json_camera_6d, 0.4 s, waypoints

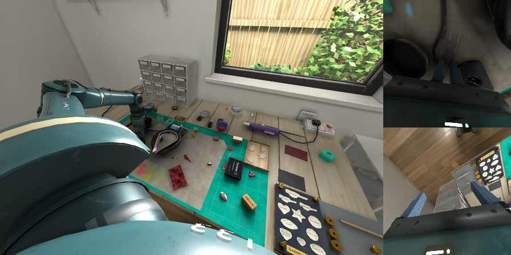R 511 213 27, 0 77 64, -71 -45 54, 110. L -275 25 786, -1 78 63, 9 62 -78, 16. Base. Head 45 40. Camera 548, 0 -77 -64
{"right": {"position": [0.511, 0.213, 0.027], "rotation": [-0.701, 0.458, -0.547, -0.713, -0.450, 0.537], "gripper": 0.110}, "left": {"position": [-0.275, 0.025, 0.786], "rotation": [0.996, -0.051, 0.075, 0.091, 0.623, -0.777], "gripper": 0.016}, "base": [0.000, 0.000, 0.000], "head": [0.778, 0.697]}

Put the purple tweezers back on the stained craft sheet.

{"right": {"position": [0.511, 0.214, 0.028], "rotation": [-0.701, 0.458, -0.547, -0.713, -0.450, 0.537], "gripper": 0.110}, "left": {"position": [-0.275, 0.033, 0.793], "rotation": [0.996, -0.051, 0.076, 0.091, 0.624, -0.777], "gripper": 0.027}, "base": [0.000, 0.000, 0.000], "head": [0.777, 0.697]}
